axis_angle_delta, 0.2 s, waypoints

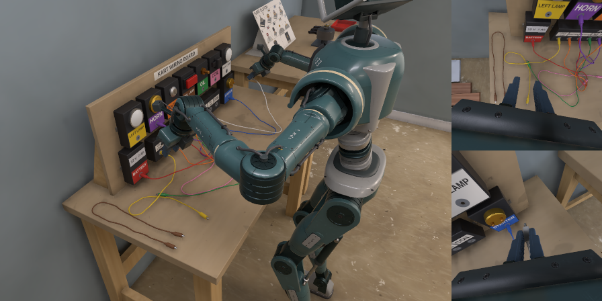R 560 -454 158, 64 -19 -74, -30 -95 -1, 11. L 444 367 274, 48 -12 -87, -25 -97 0, 28. Base. Camera -104 1018 882, 39 -71 -59, -88 -48 -1

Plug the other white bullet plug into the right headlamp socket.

right position: 0.7 4.6 2.8; rotation: 0.00 0.00 1.00 11.5; gripper: 0.0
left position: 0.0 0.0 0.0
base: 0.0 0.0 0.0
